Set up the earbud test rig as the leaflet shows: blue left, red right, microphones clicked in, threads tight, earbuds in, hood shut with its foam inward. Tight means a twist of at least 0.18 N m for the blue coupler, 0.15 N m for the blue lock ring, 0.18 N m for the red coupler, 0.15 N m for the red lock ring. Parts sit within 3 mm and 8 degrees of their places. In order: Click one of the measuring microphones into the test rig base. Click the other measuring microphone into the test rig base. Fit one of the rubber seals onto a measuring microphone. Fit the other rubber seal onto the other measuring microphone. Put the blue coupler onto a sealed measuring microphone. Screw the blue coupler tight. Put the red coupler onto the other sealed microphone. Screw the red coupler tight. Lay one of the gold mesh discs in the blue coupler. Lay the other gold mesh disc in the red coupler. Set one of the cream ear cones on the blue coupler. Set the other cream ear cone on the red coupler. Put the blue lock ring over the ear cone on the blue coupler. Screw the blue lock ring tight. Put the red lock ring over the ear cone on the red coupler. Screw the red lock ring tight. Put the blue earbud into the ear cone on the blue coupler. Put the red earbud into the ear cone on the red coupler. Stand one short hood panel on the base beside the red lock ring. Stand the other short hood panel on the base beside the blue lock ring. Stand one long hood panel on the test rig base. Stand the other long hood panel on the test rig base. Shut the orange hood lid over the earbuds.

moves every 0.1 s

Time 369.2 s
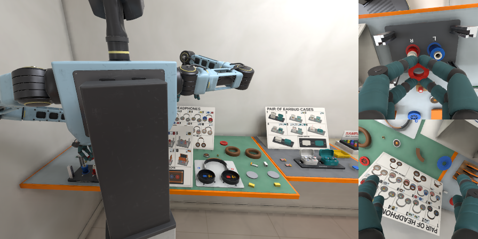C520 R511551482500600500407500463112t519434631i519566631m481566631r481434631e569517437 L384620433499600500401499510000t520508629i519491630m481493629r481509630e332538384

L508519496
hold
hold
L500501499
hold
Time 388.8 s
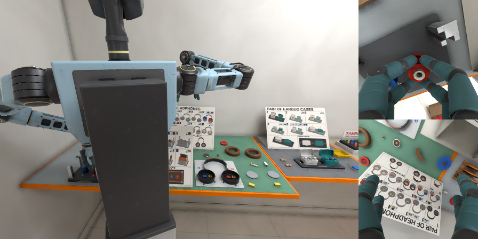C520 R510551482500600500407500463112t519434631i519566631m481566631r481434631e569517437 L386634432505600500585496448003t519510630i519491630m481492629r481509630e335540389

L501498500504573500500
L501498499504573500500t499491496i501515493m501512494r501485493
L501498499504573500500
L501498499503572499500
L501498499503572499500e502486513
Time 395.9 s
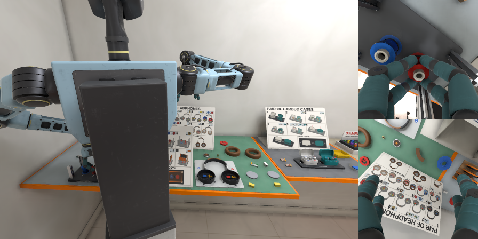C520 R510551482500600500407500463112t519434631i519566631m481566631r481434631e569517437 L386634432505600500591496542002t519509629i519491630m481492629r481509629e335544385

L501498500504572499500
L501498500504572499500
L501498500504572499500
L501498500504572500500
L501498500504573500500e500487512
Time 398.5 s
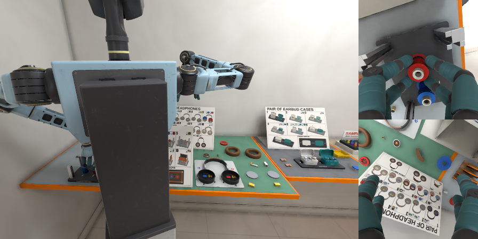C520 R511551482500600500407500463112t519434631i519566631m481566631r481434631e569517437 L387634432505600500477501403020t518519630i519483630m481483630r481518630e335533395

L500500500496430500500i500498501r500501501
L499500499497428500500
L499500499497428500500i500502500r500498500
L500500498497428501500
L500500499496428501500i500501500r500499500e500509493
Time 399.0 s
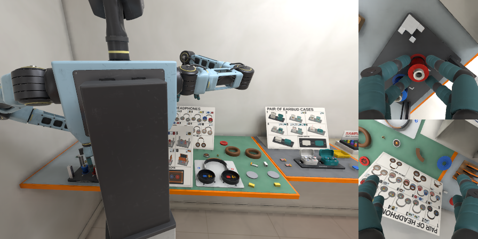C520 R511551482500600500407500463112t519434631i519566631m481566631r481434631e569517437 L387634432505600500567496426021t519519631i519481631m481482631r481519631e335538390

L500500499497428501500
L500500499497428500500
L500500499497428500500
L500499499497427500500
L499499499496427500500
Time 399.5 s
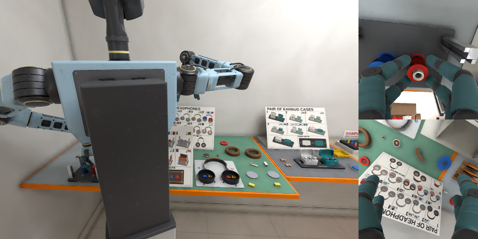C520 R511551482500600500407500463112t519434631i519566631m481566631r481434631e569517437 L387634432505600500599495515021t519519631i519481631m481482631r481519631e335542386

L500499499497428500500e501508493
L500500501496428501500
L500500500496428501500
L500500499496428500500
L500500498497428500500
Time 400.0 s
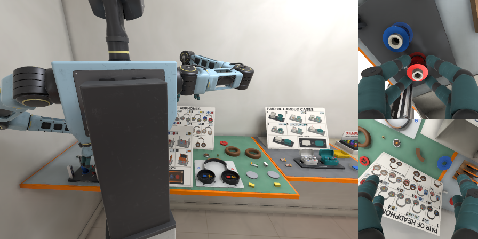C520 R511552482500600500407500463112t519434631i519566631m481566631r481434631e569517437 L387634432505600499542498591021t519519631i519481631m481482631r481517631e335546383

L499500500497427501500
L500501500496427501500
L500500499496427500500e503508494
L500500499496428500500
L500500498496428500500m500499500
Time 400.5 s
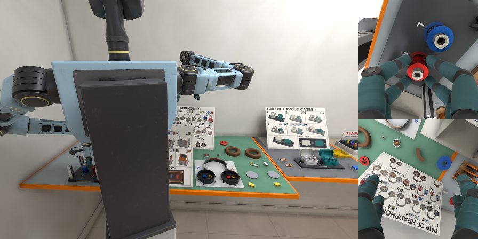C520 R511551482500600500407500463112t519434631i519566631m481566631r481434631e569517437 L387634433505600500448503585021t519519631i519481631m481482631r481518631e336550380

L500499499496428500500
L500499499497428500500
L500500499497428500500
L500500499497428500500e504508493
L500500499497439500500
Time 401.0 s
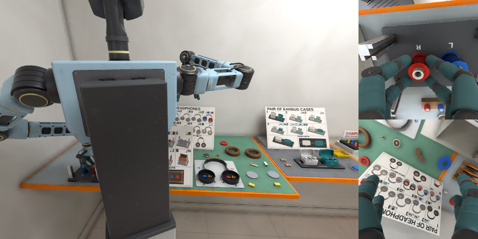C520 R511551482500600500407500463112t519434631i519566631m481566631r481434631e569517437 L387634433505600500400505503021t519519631i519482631m481481631r481518631e338554376

L499500499498460500500
L500500499
hold
L500500500
Lm500500501
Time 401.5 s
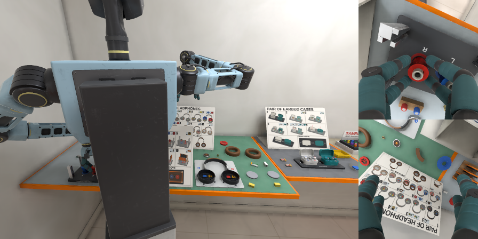C520 R510551482500600500407500463112t519434631i519566631m481566631r481434631e569517437 L387634432505600500405505469021t519519631i519482631m481482631r481518631e338554375

Lt500495500i500505500m500504500r500495500
hold
Lt500495500i500505500m500505500
L500500499500502500500t500495500i500505500m500505500r500495500
L500500499500506500500t500500499
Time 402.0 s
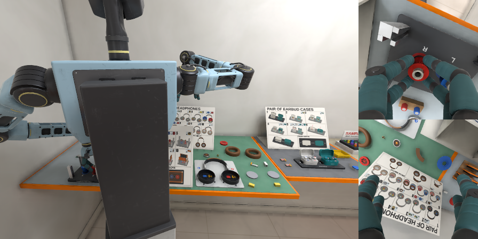C520 R511551482500600500407500463112t519434631i519566631m481566631r481434631e569517437 L387634432505600500405505469011t519514631i519487631m481486631r481514631e338554375

L500500499501524500500t500496498i500505498m500504498r500495498
L500500499502544500500t500493497i500510496m500509496r500491496
L500500499503561500500t500491497i500513494m500511495r500487494
L500499499504569500500t500491496i500514493m500512494r500486493
L500499499504571500500t500491496i500515493m500513494r500485493e496490510
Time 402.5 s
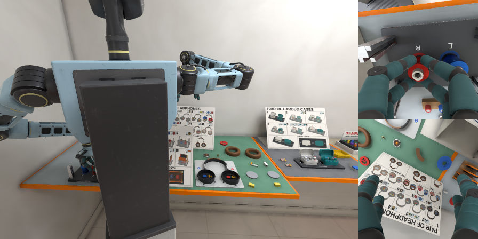C520 R511551482500600500407500463112t519434631i519566631m481566631r481434631e569517437 L387634432505600500403505525004t519510630i519490630m481490630r481511630e338553377

L500498499504572500500t499491496i500516492m500514493r500484492
L500498500504572500500
L500498500504572500500
L500498500504572500500
L500498500504572500500e497489510
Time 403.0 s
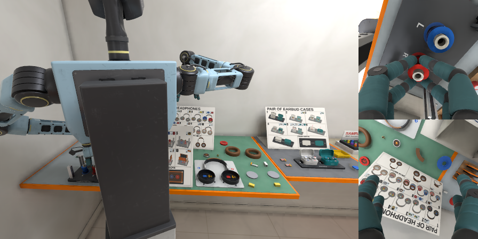C520 R510551482500600500407500463112t519434631i519566631m481566631r481434631e569517437 L387634432505600500466502594002t519509629i519491630m481491629r481510630e336549380

L500498500504573500500
L500498500504573499500
L500498500504573499500
L500498500504572499500
L500498500504572499500
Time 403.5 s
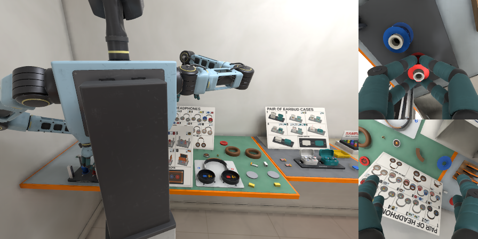C520 R510551482500600500407500463112t519434631i519566631m481566631r481434631e569517437 L386634432505600499560498580001t519509629i519491630m481491629r481510630e335545384

L501498500504572499500e498488510
L501498500504572499500
L501498500504572499500
L501498500504573500500
L501498500504573500500
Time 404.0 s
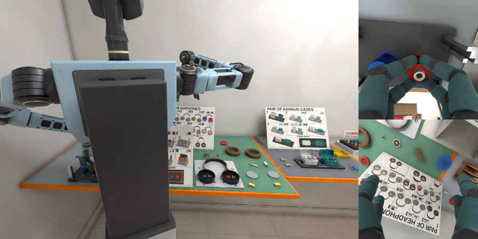C520 R510551482500600500407500463112t519434631i519566631m481566631r481434631e569517437 L386634432505600500600495494002t519509629i519491630m481492629r481510630e335541387

L501498499504573500500
L501498499504572499500e500487511
L501498499503572499500
L501498499503572499500
L501497499503573500500
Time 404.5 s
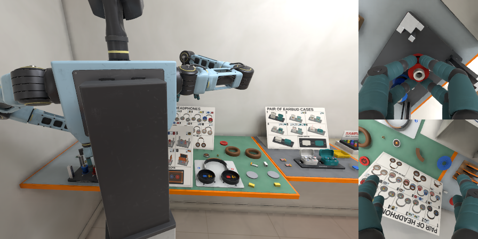C520 R510551482500600500407500463112t519434631i519566631m481566631r481434631e569517437 L386634432505600500550497414002t519509629i519490630m481492628r481510630e335537391

L501498499504573500500
L501498499504573499500
L501497498503569499500
L501497498502551500500t498493497i500518492m500510495r500484493e502488511
L501497498501530500500
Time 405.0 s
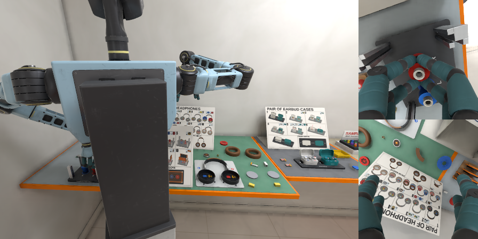C520 R510551482500600500407500463112t519434631i519566631m481566631r481434631e569517437 L386635433505600500461502408000t521505628i519490630m481497627r481509629e336533395

hold
Lt497496499i500517493m500506497r500486494
Lt497498499i500514494m500503498r500489495
Lt496500501i500511496m500501500r500492497
Lt496502501i500509497m500498501r500494498
Lt498503501i500508497m500497501r500495499
Lt498507501i500502498m500492502r500500499
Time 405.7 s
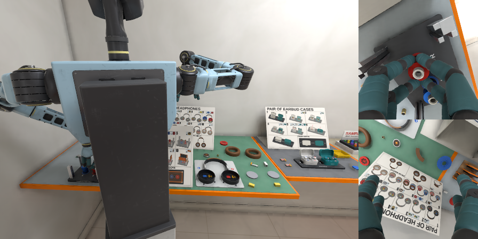C520 R510551482500600500407500463112t519434631i519566631m481566631r481434631e569517437 L386634433505600499451502413000t522505629i519488631m481498628r481510630e336532397

Lt498512502i500496499m500486503r500506500
L502498498500499500500t498513502i500494499m500484503r500508500
L501499498500489500500t498510501i500494500m500485503r500508501
L500500499499471500500t498505501i500495501m500489502r500506501
L499500500498455500500t498501500i500495500m500496500r500502500
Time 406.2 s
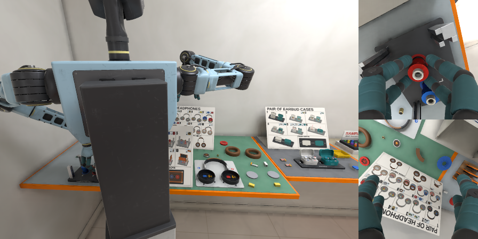C520 R511551482500600500407500463112t519434631i519566631m481566631r481434631e569517437 L387634432505600500460502409020t520519631i519483631m481481631r481518631e335532396

L499500500497445500500i500496500m500500499r500501500
L500500500497442500500i500498500m500502500
L500500499497441500500i500501500m500502500
L500500498497440500500
L499500498497440500500
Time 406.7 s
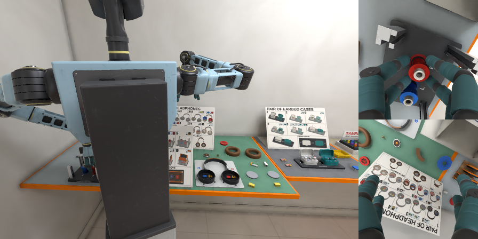C520 R511551482500600500407500463112t519434631i519566631m481566631r481434631e569517437 L387634433505600499535498406022t518519631i519480631m481481631r481519631e335536392

L500500498498450500500
L499500499499467501500
hold
L500499499
L500499499500499500500
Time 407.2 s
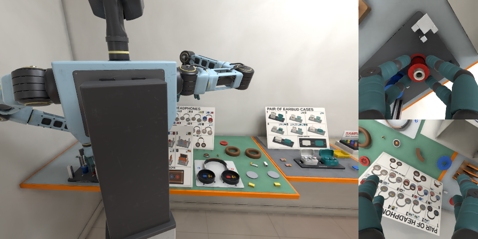C520 R511551482500600500407500463112t519434631i519566631m481566631r481434631e569517437 L387634432505600500572496431021t518519631i519481631m481481631r481519631e335539390

hold
hold
Lt500495500i500504500m500505500r500496500
L500500499500501500500
Li500504500m500505500r500496500
L500500499500505500500t500495500i500504500m500505500r500496500e499496502
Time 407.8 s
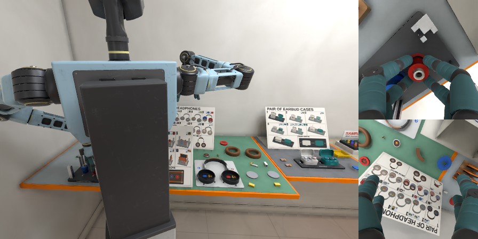C520 R511551482500600500407500463112t519434631i519566631m481566631r481434631e569517437 L387634432505600500572496431013t518514631i519484631m481485631r481516631e335539390

L500500499501520500500i500504500r500496500e500494505
L500499499502537500500t500499500i500502500m500501500r500498500
L500500499503550500500t500497498i500505498m500507497r500494497
L500499499503557499500t500494496i500511495m500513494r500487494
L500499499503559499500t500489494i500517491m500519490r500482491
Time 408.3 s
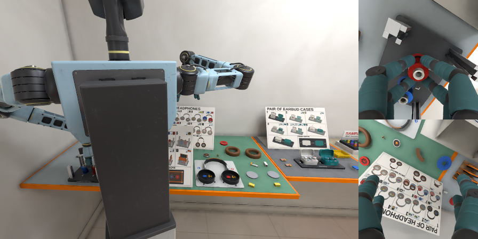C520 R511551482500600500407500463112t519434631i519566631m481566631r481434631e569517437 L386634432505600500534498406005t519510630i519488630m481490630r481512630e335536392

L501499499503560500500t499491496i500516492m500516492
L501498499503560500500e502488512
L501498498503557500500i500513494
L501498498502542500500
L501498497501525500500t498497499i500516493m500509495r500486494
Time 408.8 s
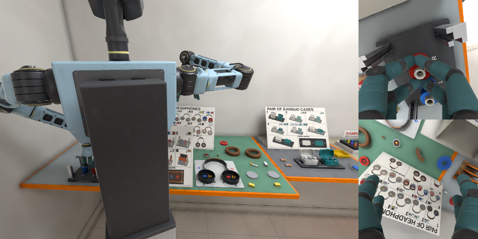C520 R510551483500600500407500463112t519434631i519566631m481566631r481434631e569518437 L386634433505600500459502409000t521501626i519489630m481501626r481508628e335532396

Lt497499500m500506497
Lt497501501i500515494m500503499r500489496
Lt497503502i500513495m500500501r500491497
Lt497505503i500510497m500497502r500494498
Lt497507504i500507498m500494503r500496499
Lt499508504i500506498m500493503r500497499
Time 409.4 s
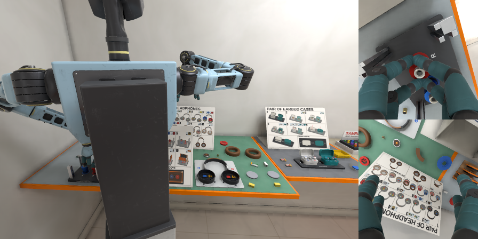C520 R510551482500600500407500463112t519434631i519566631m481566631r481434631e569518437 L386634433505600500451503413000t521500626i519488631m481502626r481509630e335532396

Lt499512504i500501499m500487504r500502500
L501501497500499500500t499517505i500496500m500481505r500507501
Lt499519505i500494500m500479505r500509501
L501501497499487500500t498522506m500476506r500509501
L501500497498467501500t498525507m500472507r500505501
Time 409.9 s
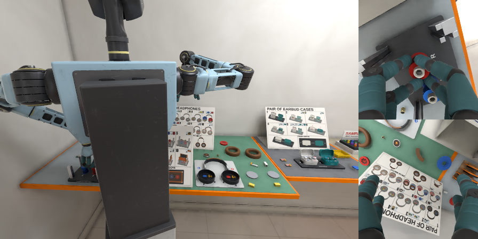C520 R510551482500600500407500463112t519434631i519566631m481566631r481434631e569518437 L386634433506600500457502410004t522503625i519482631m481500625r481518631e335532396

L501501497497447501500t497527507m500469507r500502500
L502502498497435501500t497526505m500468506
L501502499497430500500t498503501m500475503
L500500500497429500500t499493499m500500501e499510490
L499500499497429500500t500489499m500510499
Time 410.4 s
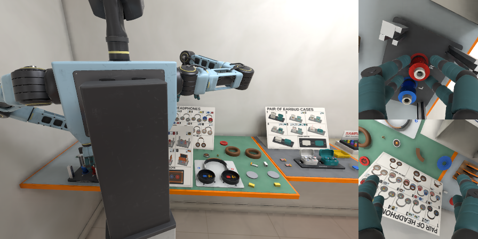C520 R510551482500600500407500463112t519434631i519566631m481566631r481434631e569517437 L386634433505600499541497409026t518523632i519481631m481470632r481519631e335536392

L501500498497428500500t500492499m500513499
L500499499497428501500t500496499m500509499
L500499499497428501500t500499500
L500499499497429500500
L500500499497428500500e500509492
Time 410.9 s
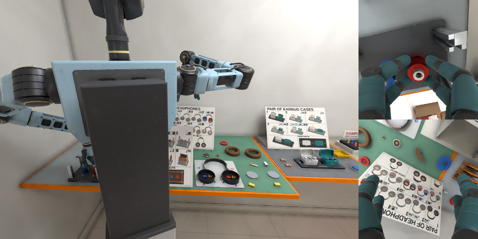C520 R511551482500600500407500463112t519434631i519566631m481566631r481434631e569517437 L387634432505600500598495483021t518518631i519481631m481481631r481519631e335541388

L500500498496428500500
L500500499496428500500
L500500499497440500500
L500500500498461500500
hold
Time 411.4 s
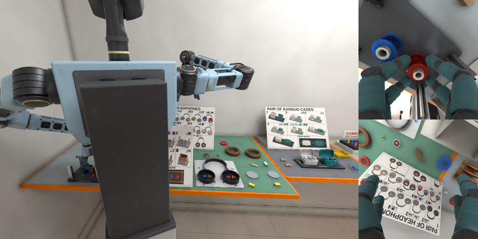C520 R511551482500600500407500463112t519434631i519566631m481566631r481434631e569517437 L387634432505600500580496560021t518518631i519481631m481481631r481519631e335544385

hold
hold
hold
L500495499t500506500i500495500m500495500r500505500
L500492498501500501500t500508500i500492500m500492500r500508500
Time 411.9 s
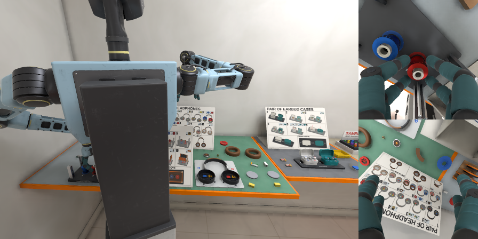C520 R511551482500600500407500463112t519434631i519566631m481566631r481434631e569517437 L387633432506600499578496562025t518521631i519479631m481479631r481521631e335544385

L502490496i500493500r500507500
L504491493501500503500
L507495490500500504500
L509500488500500504500
L508506490500500503500
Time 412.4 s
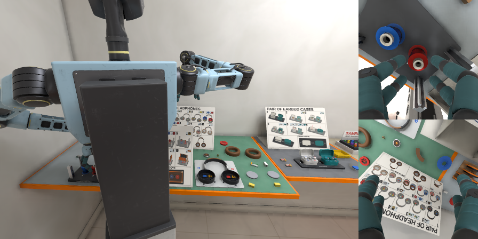C520 R511551482500600500407500463112t519434631i519566631m481566631r481434631e569517437 L389631430501600500578499562036t518526631i519474631m481473631r481527631e335544384

L505510493500500502500
L502509496
hold
hold
hold
Lt500501500
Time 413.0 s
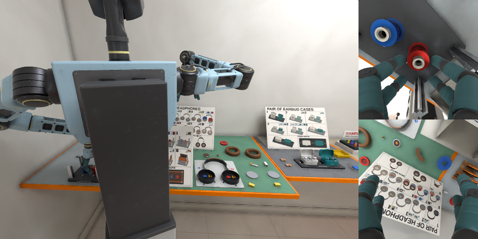C520 R511551482500600500407500463112t519434631i519566631m481566631r481434631e569517437 L390634428500600500579500562037t518527631i519474631m481473631r481527631e336546385

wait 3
L500500500
hold
Lt501501499
hold
hold
Lt500501500
hold
Lt500497501i500506500m500505500r500495500
hold
Lt500496501m500506500r500495500
Lt500495500i500501500m500506500r500495500
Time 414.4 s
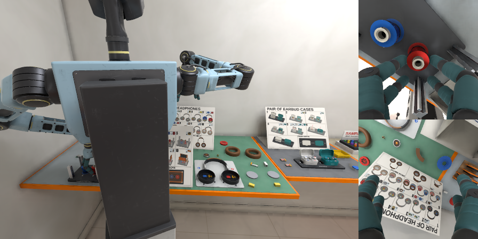C520 R511551482500600500407500463112t519434631i519566631m481566631r481434631e569517437 L390634429500600500579500562030t519523631i519477632m481478631r481522631e336546385

Lt499494500m500506500r500495500
Lt499499500m500506500r500495500
Lm500506500r500495500
Lt500500499m500506500r500495500
Lm500506500r500495500
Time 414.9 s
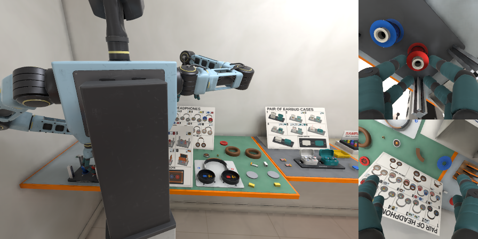C520 R511551482500600500407500463112t519434631i519566631m481566631r481434631e569517437 L390634429500600500578500562029t518522632i519476632m481486631r481516631e336546385

Lm500506500r500495500
Lm500506500r500495500
Lm500506500r500495500
Lr500495500
Lr500495500
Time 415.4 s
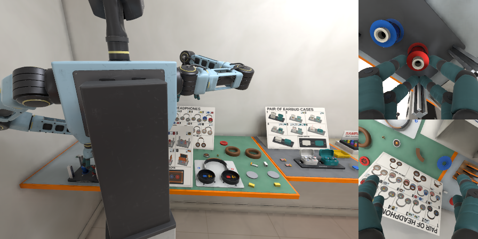C520 R511551482500600500407500463112t519434631i519566631m481566631r481434631e569517437 L390634429500600500578500562029t518522631i519476632m481494632r481509631e336546385

Li500503499m500502499r500499500
Lt500489496i500518494m500517491r500485492
Lt500478491i500533485m500530480r500471481
Lt500472486i500541476m500537469r500463471
Lt500475489i500537480m500533474r500467476
Lt500474487i500540476m500535470r500465472
Lm500535471
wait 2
L499500499500505500500
L498500498500510500500
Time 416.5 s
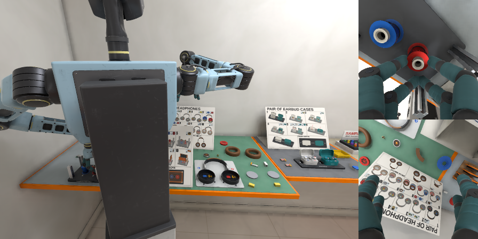C520 R511551482500600500407500463112t519434631i519566631m481566631r481434631e569517437 L389634429500600500580500560024t518519630i519479631m481497630r481506630e336546385

L498499498500514500500
L498499498500516500500t501476489i500537479m500533474r500467475
L497499498500516500500t500481492i500532484m500528480r500472481
L497499498500517500500t500478491i500535482m500531477r500469478
L497499498500517500500t499476489i500539478m500534473r500466474e498493503
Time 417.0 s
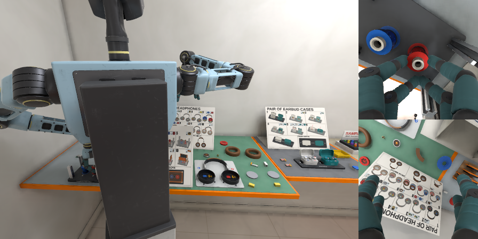C520 R511551482500600500407500463112t519434631i519566631m481566631r481434631e569517437 L389634428500600500591500542024t519519630i519479631m481497630r481506630e335545385

L497499498500516500500t499474488i500540476m500535471r500465472
L498500498500512500500
hold
hold
hold
hold
